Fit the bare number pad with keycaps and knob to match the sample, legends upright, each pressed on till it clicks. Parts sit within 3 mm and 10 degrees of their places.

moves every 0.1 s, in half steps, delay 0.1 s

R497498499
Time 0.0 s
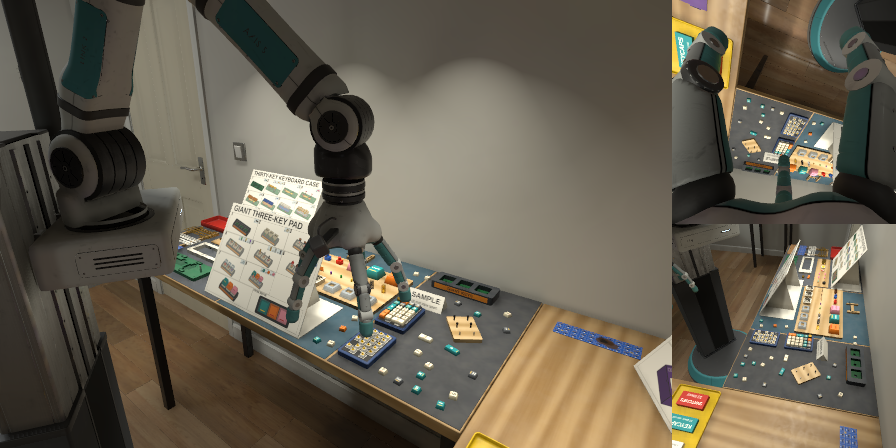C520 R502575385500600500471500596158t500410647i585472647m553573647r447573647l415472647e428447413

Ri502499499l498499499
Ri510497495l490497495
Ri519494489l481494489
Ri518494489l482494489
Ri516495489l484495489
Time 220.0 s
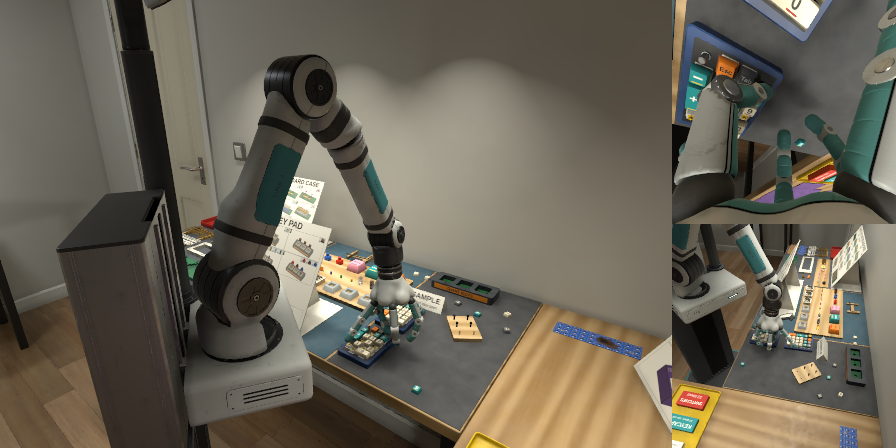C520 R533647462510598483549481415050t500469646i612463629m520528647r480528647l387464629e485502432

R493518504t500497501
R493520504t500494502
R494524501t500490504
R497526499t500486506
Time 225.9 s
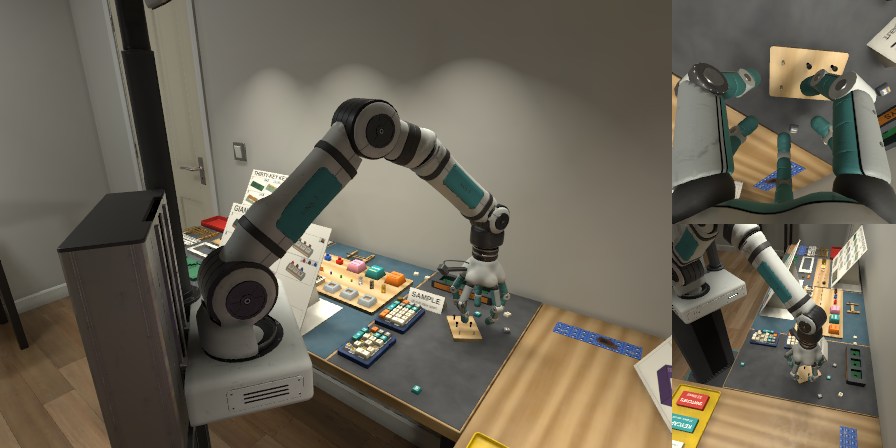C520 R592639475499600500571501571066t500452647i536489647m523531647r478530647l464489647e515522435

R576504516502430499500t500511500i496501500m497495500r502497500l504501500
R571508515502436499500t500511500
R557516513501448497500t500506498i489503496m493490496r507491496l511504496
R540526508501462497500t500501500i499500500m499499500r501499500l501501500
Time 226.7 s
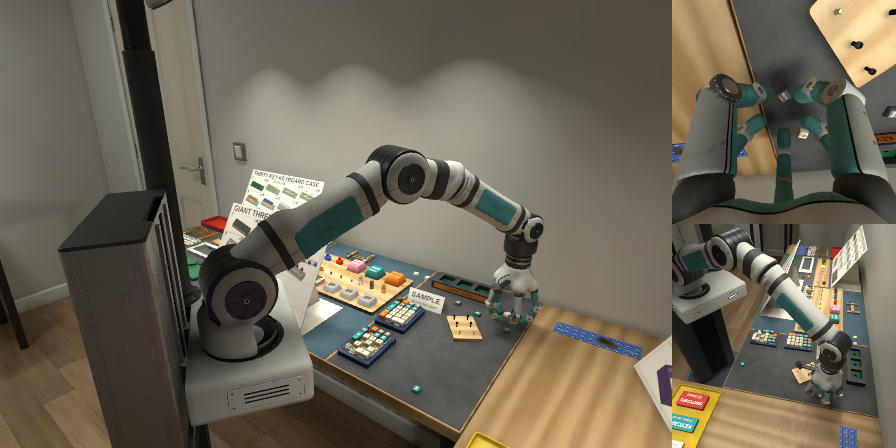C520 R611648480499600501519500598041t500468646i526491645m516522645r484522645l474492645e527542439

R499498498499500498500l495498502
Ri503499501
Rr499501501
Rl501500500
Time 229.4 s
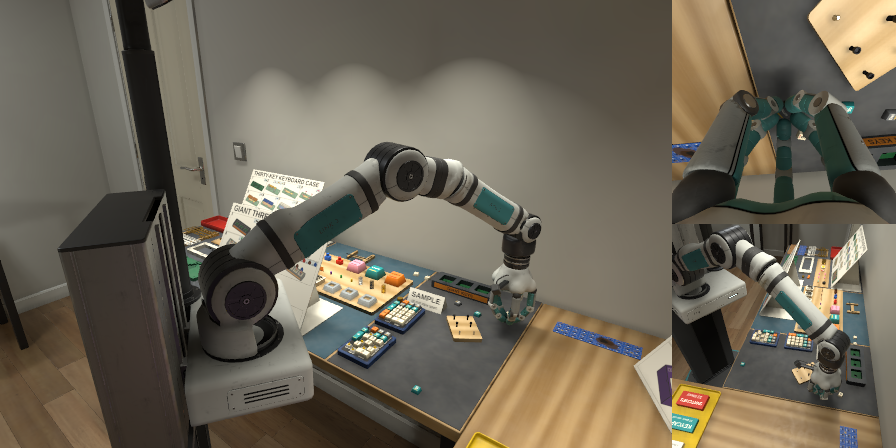C520 R609647480500600500519500598014t500485646i515495646m509512646r491512646l487496646e526540439

hold
R494480497500504500500
R487464496500508500500
R470462495500518500500
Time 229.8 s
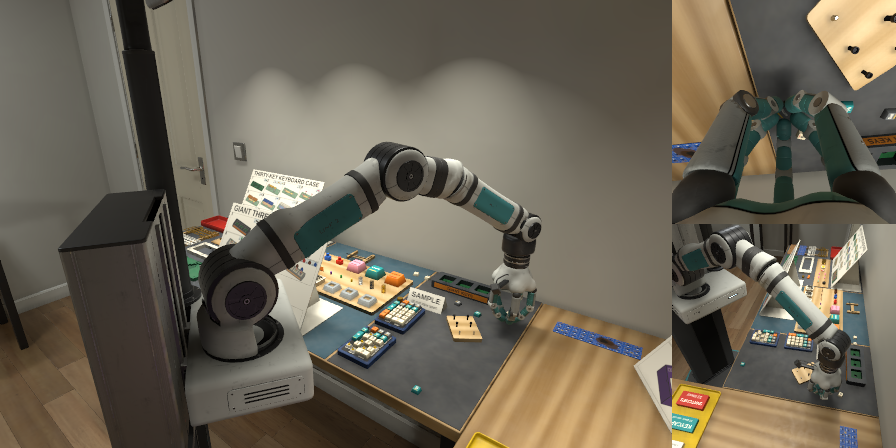C520 R609644480500600500521500598014t500485646i515495646m509512646r491512646l486496646e525537439

R452474494501530502500i499500500
R426482492501548502500
R403488487500562500500
R387492487500572500500
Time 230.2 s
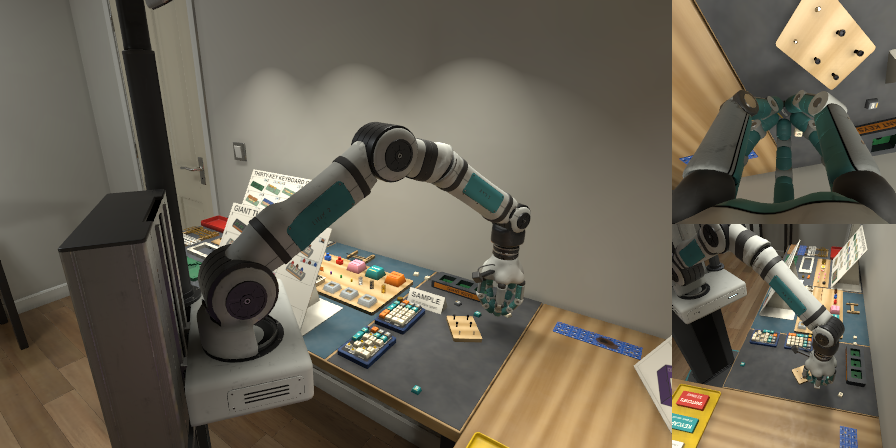C520 R596640478500600500548500588014t500485646i515495646m509512646r491512646l486496646e516524437

R378496487500578500500
R375498486499582503500
R375498486499582503500
R375498486501582502500
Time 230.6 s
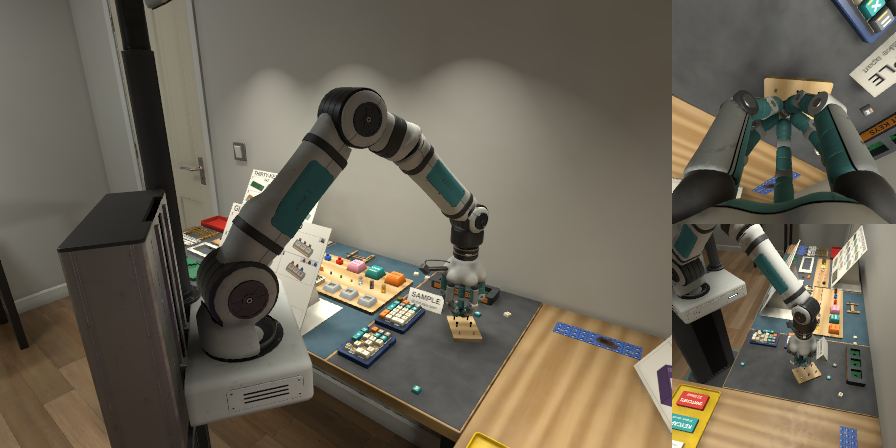C520 R570639476500600500589500546014t500485646i515495646m509512646r491512646l486496646e501510434

R375498486501582502500
R375498486499582503500l501501499
R377498485499580503500
R384500486501576502500i498501499
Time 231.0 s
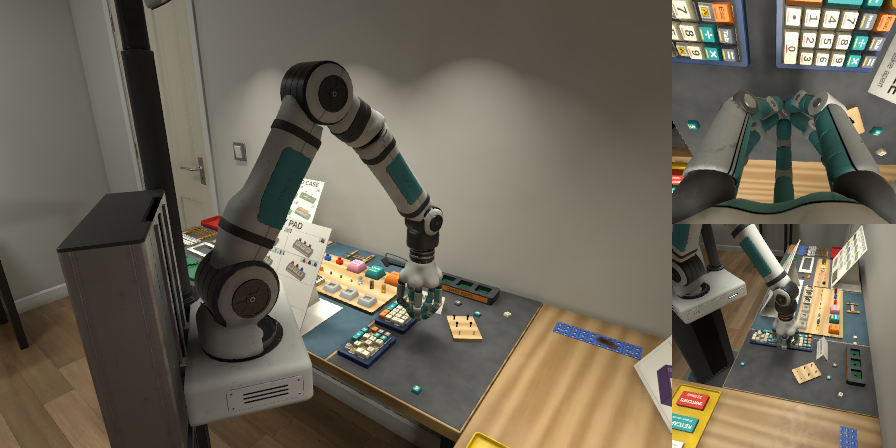C520 R543639473500600500599500487014t500485646i515495646m509512646r491512646l487496646e486501429

R396506487501570502500l501500500
R417514489499554503500
R440520493498538501500i499500499
R464524496500524500500
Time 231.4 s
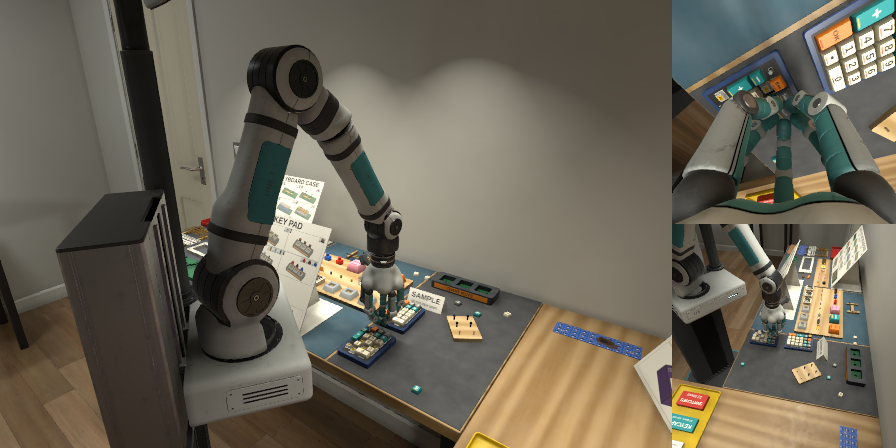C520 R522641471500600500583500444014t500485646i514495646m509512646r491512646l486496646e478498427

R482526496501512502500
R494516497501504502500
hold
hold
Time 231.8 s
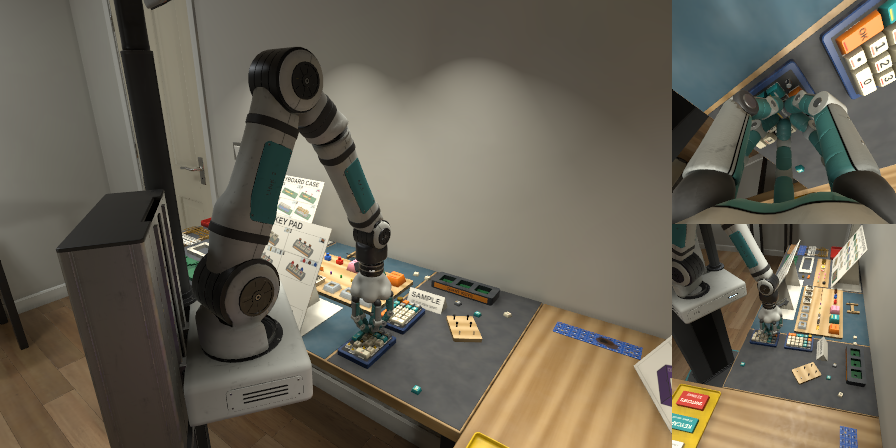C520 R519646471500600500578500437014t500485646i514495646m509512646r491512646l487496646e479499429

R501502497500502500500
R501506497
R501510497
R499510498
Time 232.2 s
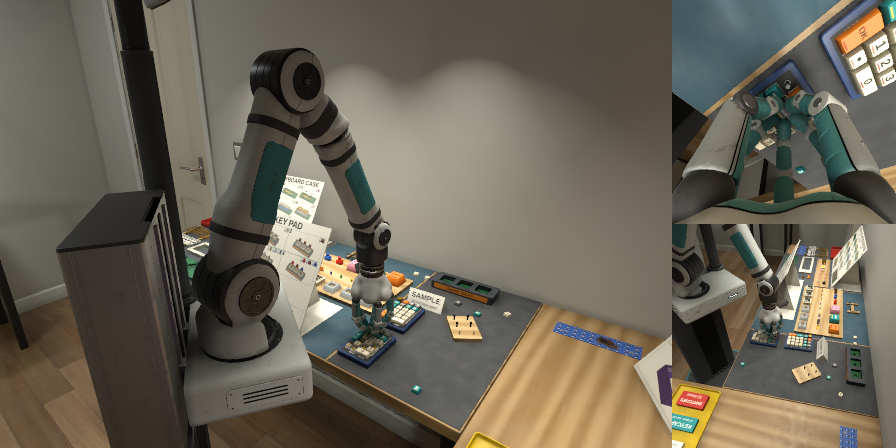C520 R519647471500600500577500436014t500485646i515495646m509512646r491512646l487496646e480499430

R499506498
hold
hold
hold
Ri499500500m500499500l500501500
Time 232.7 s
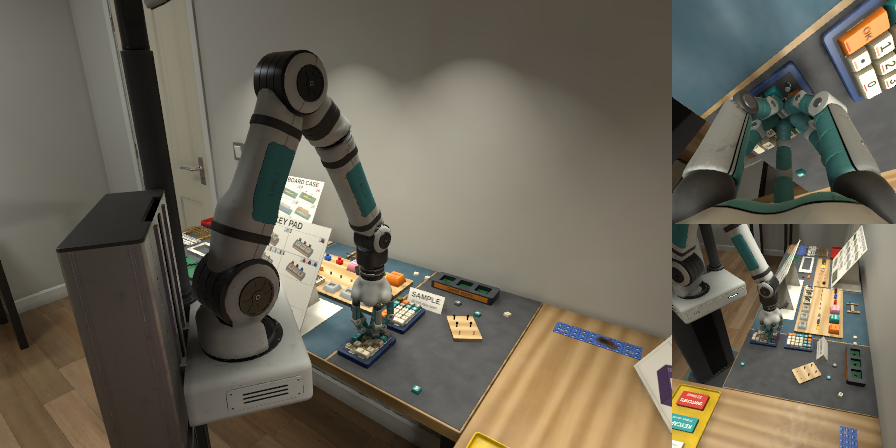C520 R519648471500600500577500437014t500485646i514495646m509512646r491512646l487496646e481500431

Rt500499500i501500500m500501500r500501500l499500500
Rm501501500r499501500
Rt500498500i502499500m501502500r499502500l498499500
Rt500498500i502499500r498502500l498499500
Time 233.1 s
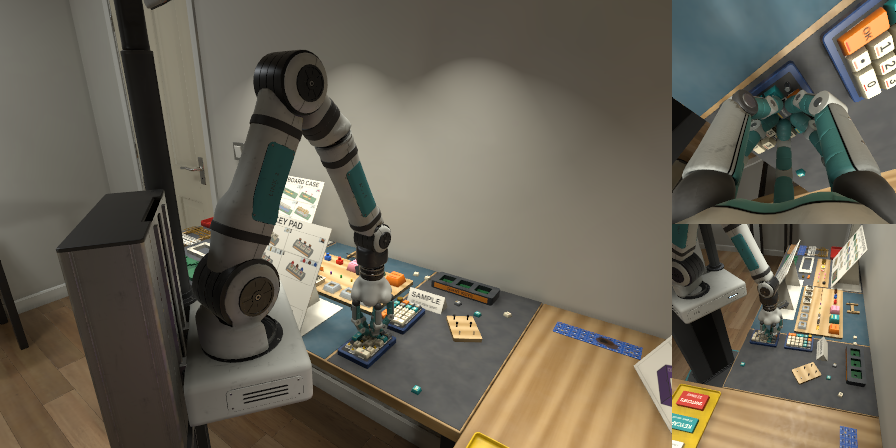C520 R519648471500600500577500437016t500484646i515495646m509513646r491513646l486496646e481500431

Rt500494500i506498500m503504500r496505500l494498500
Rt500495500i505499500r497504500l494498500
Rm503504500l496499500
hold
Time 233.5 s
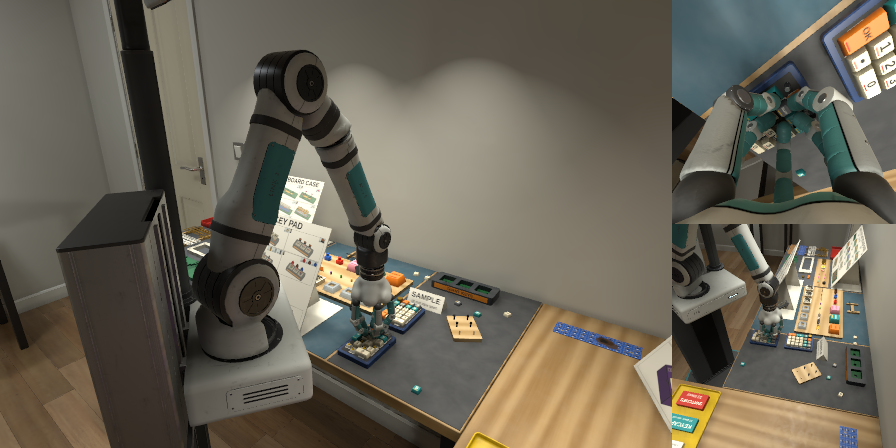C520 R519648471500600500577500437024t500479646i520494645m511516645r488516645l481494646e481500431

R499494498
R499486498m502502501
R499484498i500500501m500500501
R498490496r500500501l498499501
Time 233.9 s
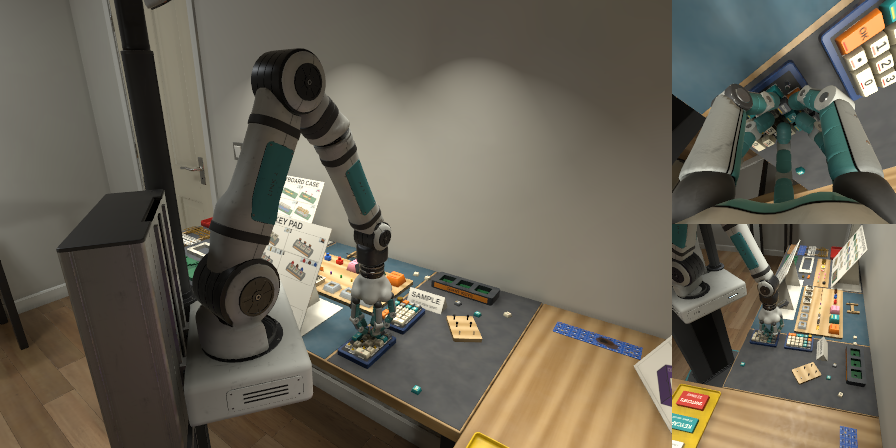C520 R519646471500600500577500437027t500479646i520494646m513518646r487517646l481494646e479499430

Rr500501501
hold
hold
R499480498
R499460498i500499500
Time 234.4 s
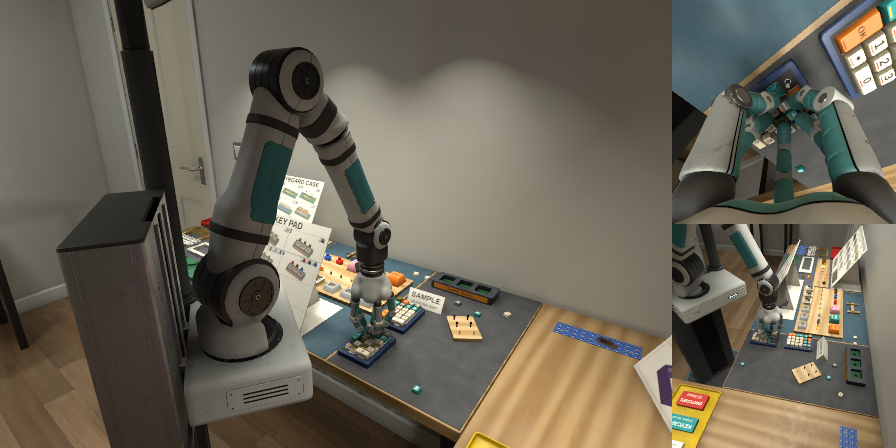C520 R519644470499600500577500437027t500479646i520494646m512517646r488518647l479494647e478498428

R499456498
R499466498
R501480497t500500501
hold
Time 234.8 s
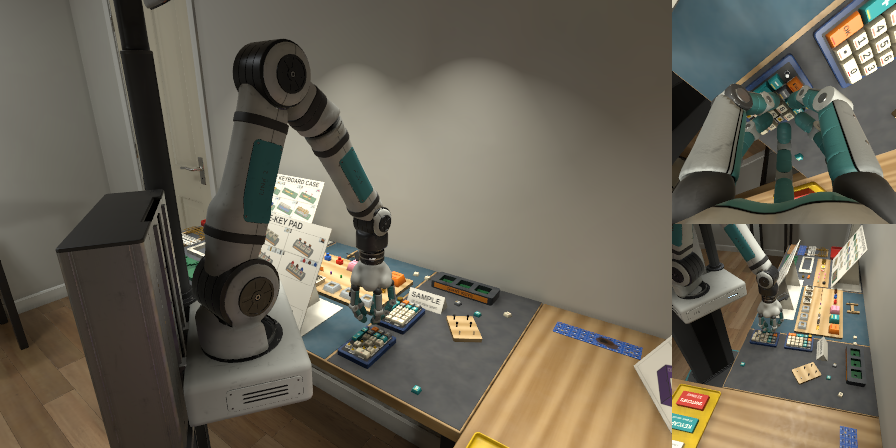C520 R519637470500600500577500437027t500478646i520493647m512517646r488518647l479494647e474496424

R499498498
hold
Rt500499500i501500500m501501500
Rt500490503i514496505m506508503r494508503l487495504
Rt500468507i544486506m519526507r481526507l456486506
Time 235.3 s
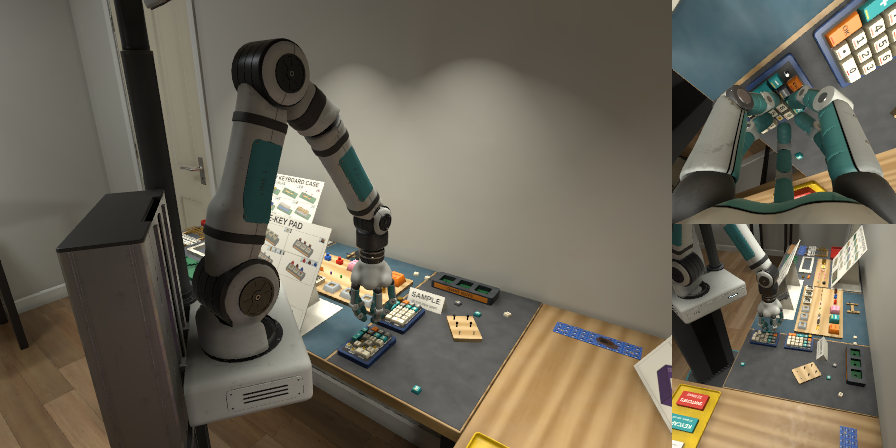C520 R519637470500600500577500437030t500476648i522492647m514519647r487519647l478493647e474496424

Rt500449504i575476494m532544504r469543504l425475493
Rt500446498i575476482m534547498r466546498l425476482
Rt500460493i551484480m525534493r475534493l449484480
Rt500478494i523493486m513518494l477493487
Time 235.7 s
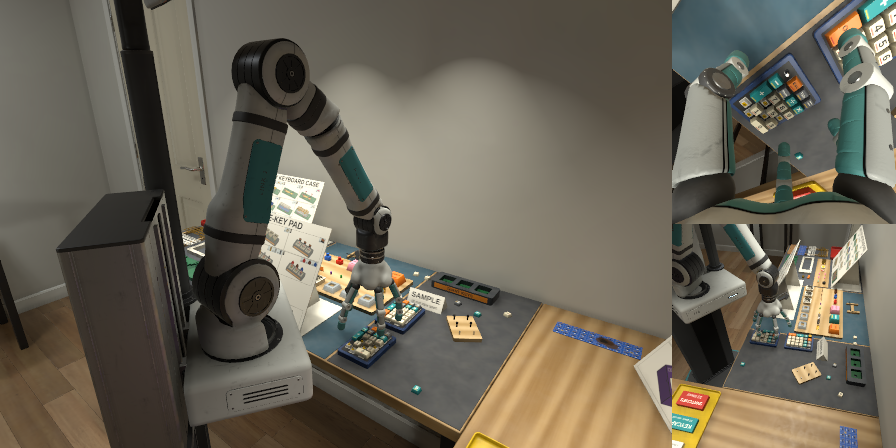C520 R519637470500600500577500437146t500418650i600468640m548565650r453565650l400468639e474496424

Ri510497492l489496491
Rt500498499i508497493l492497493
Rl494498495
Rt500503500m499499500r501498500
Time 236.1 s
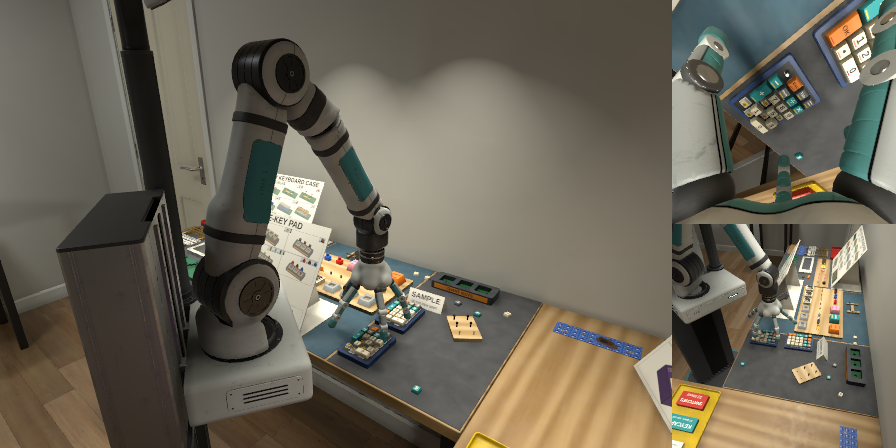C520 R519637470500600500577500437158t500410647i612464630m553572647r447572646l388464630e474496424

Rt500506500m497496500r503495501
R501498497t500509499m495494499r505493500
R501500497502498499500t500510500m494492500r506492500
R503500496502496499500t500509500m494492500r507491500
R504500495500494500500t500508500m494491500r506491500
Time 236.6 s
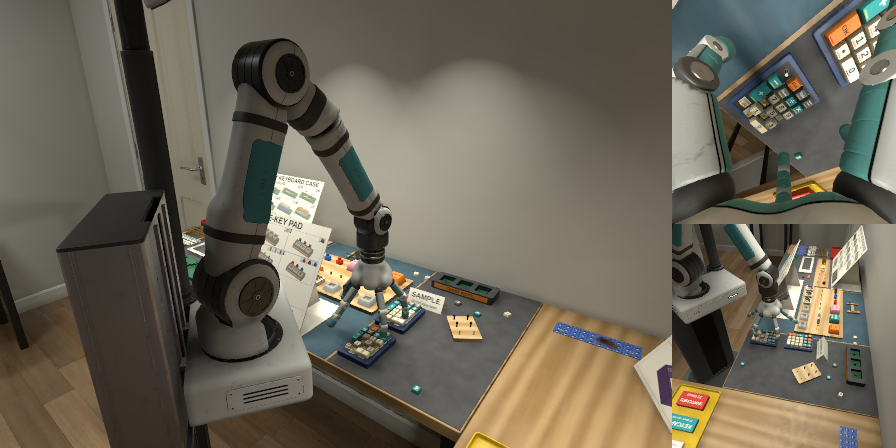C520 R519637470500600501578501437143t500421647i613463629m547565647r453564647l387463629e474496424

R505500497500492500500m494491500r507491500
R505500497500492500500t500505500m494491500r507491500
R506500495500492500500t500506500m494492500r507491500
R506500495500490500500t500507500m493491500r507491500
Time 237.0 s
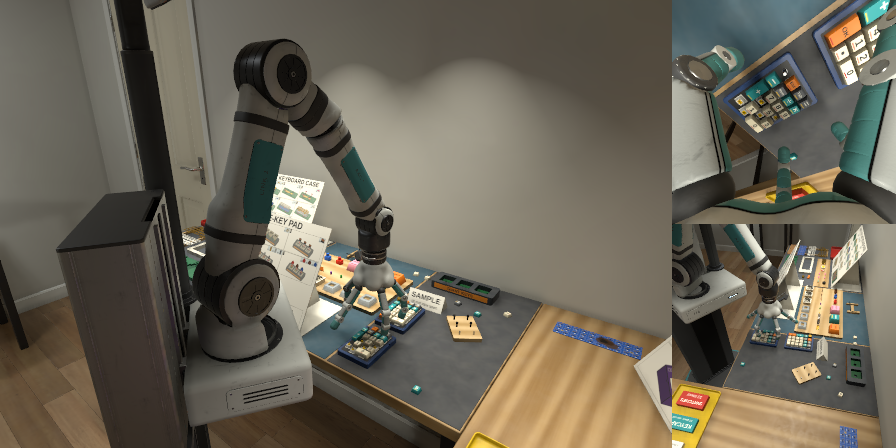C520 R520637470500600500581500442120t500429647i613463629m540554647r461553647l387463629e475496424

R507500496500490500500t500508500m493491500r507491500
R507500496500492500500t500508500m493491500r507491500
R506500495500492500500t500508500m494491500r507490500
R506500495500490500500t500508500m493491500r507490500
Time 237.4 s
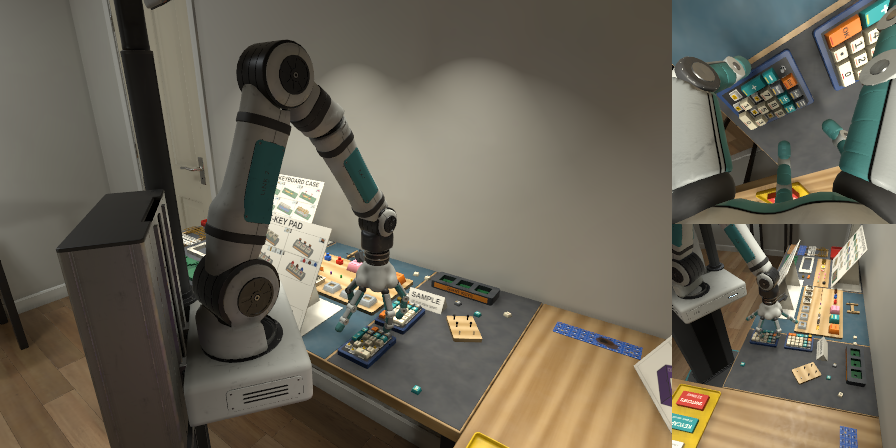C520 R522638470499600500585501448097t500438647i613463629m532544647r469543647l387463629e476496424

R507500496500490500500t500508500m493490500r507490500
R507500496500490500500t500509500m493490500r507490500
R506500495501490497500t500510500m493490500r503495500
R506500495501490497500t500511500m496495500r503495500
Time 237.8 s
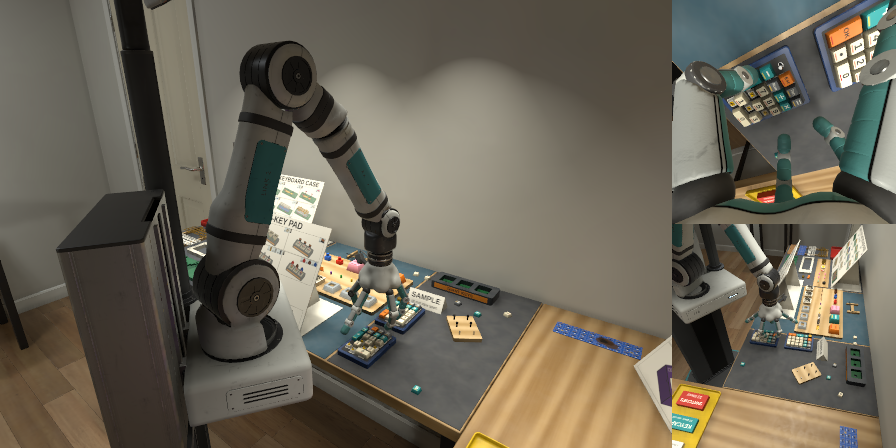C520 R524638469500600500589500454072t500448647i613463629m524533647r477532647l387463629e477497425

R506500495500492500500t500511500m497496500r502497500
R507500496500492500500t500512500
R505502497500490500500t500504499m497495499r503496499
R505502497497492495500t500514495i497501503m491488495r509488495l502501502
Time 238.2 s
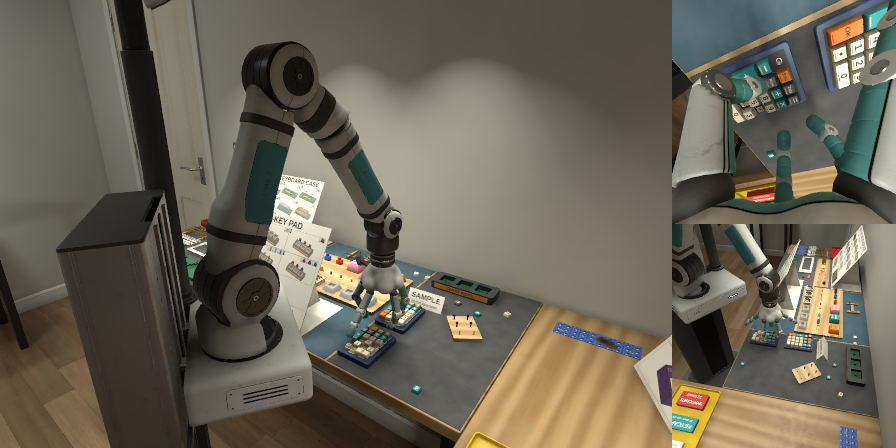C520 R525639468500600500592500461056t500462647i613463629m521528647r479528647l387463629e478497425

R504504495495492487500t500502500i499500500m500500499r501500500l500499500
R502510495493494483500t500505499m498498499r502498499l501500500
R500514496493496483500t500497502i502500498m504506502r496506502l499500499
R499516498493498483500i504499496l499500499
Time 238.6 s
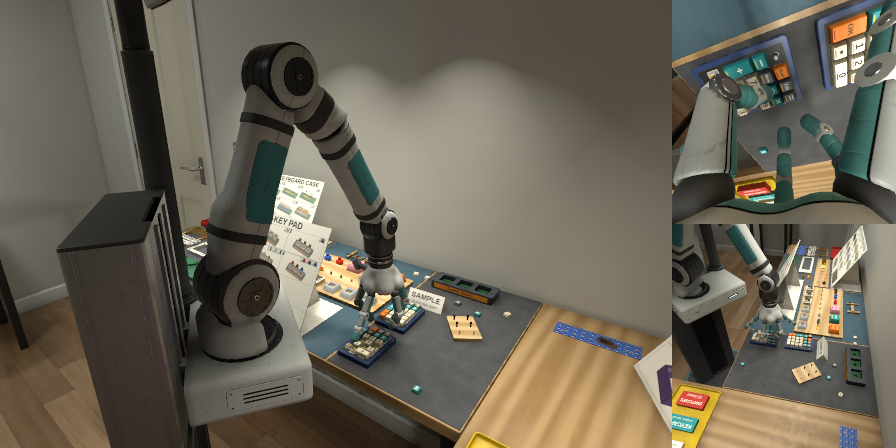C520 R527641468509599496593490466045t500468645i609464632m517524645r483524646l389464631e477497427

R497516499496498484500i504499496l496499496
R497510499497498490500t500499501l497499497
Ri504499496l497499497
Ri504499496
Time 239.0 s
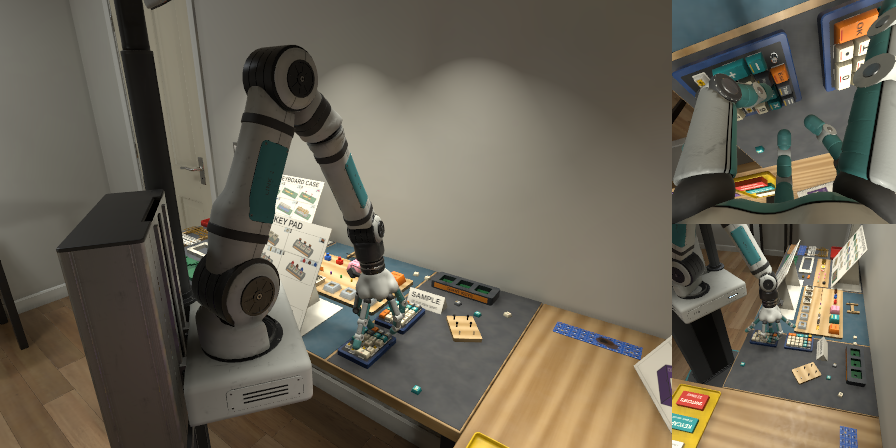C520 R527644468518598493593480468051t500466646i610464632m520527646r481527646l389464631e477498429

hold
hold
R499504498
R499512498
R499516498
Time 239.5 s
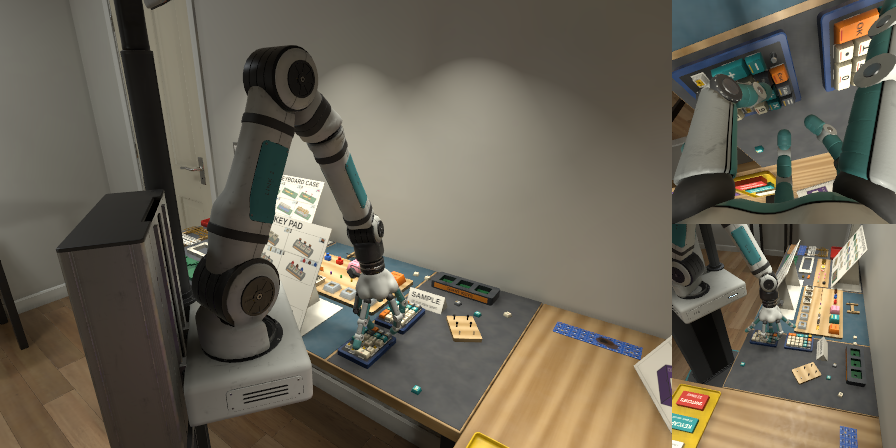C520 R527644468518598493593480468052t500466647i610464631m520527646r481527646l388464630e478498430

R499514498
R495512498
R491514500
R491518500
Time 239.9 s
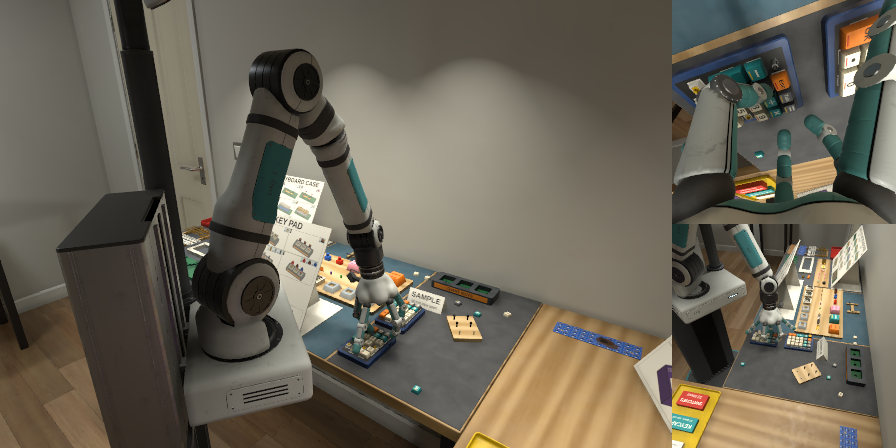C520 R526647468518598494593481468049t500469645i610464631m520527646r481527646l388464630e479499432

R493520499t500495502
R495522498t500492504
R496524497t500488505
R498528496t500484507
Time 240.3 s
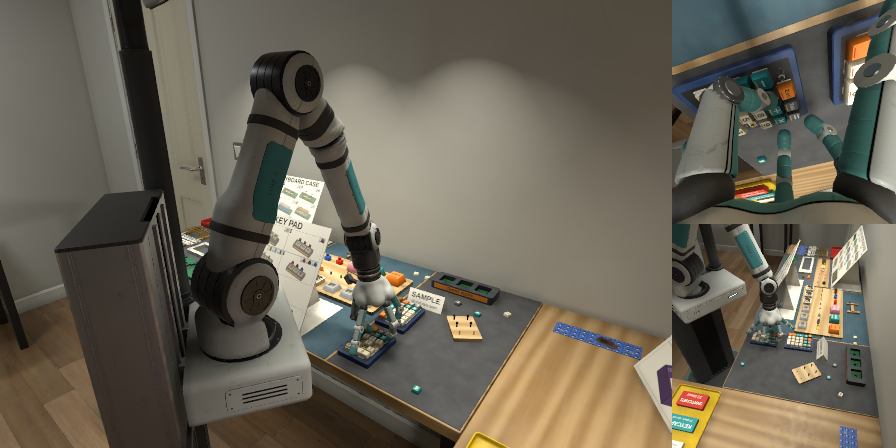C520 R524649469518598494593482468044t500477641i610464631m520527646r481527646l388464630e480500433

R500530496498502496500t500480509
R502528495t500476511
Rt500472513
R510512493t500468514
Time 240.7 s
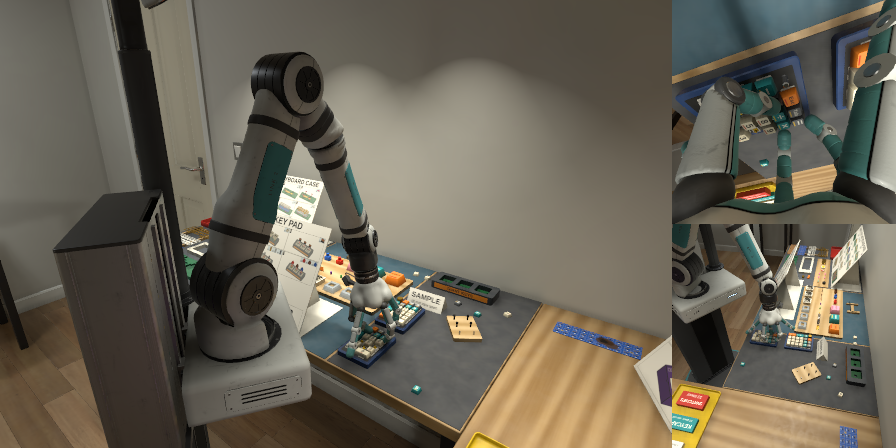C520 R523650469518598495593482467042t500481637i611464631m520527646r480528647l388464630e480500434

R514500493t500464514
R516492492t500463512
R516488492t500465509
R511478494
